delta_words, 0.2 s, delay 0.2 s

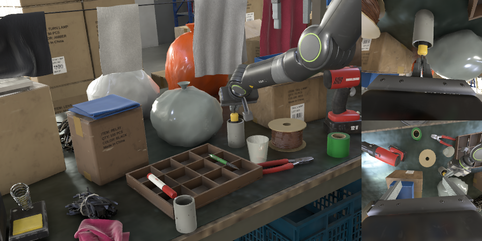R 327 147 1224, 0 100 0, -86 0 -52, 110. L 139 399 1219, -5 62 78, -100 0 -7, 5. Camera 1294, -3 33 94, 100 9 0

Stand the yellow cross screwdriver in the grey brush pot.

R right 0 tipaway 0 L right 1 up 2 close 5
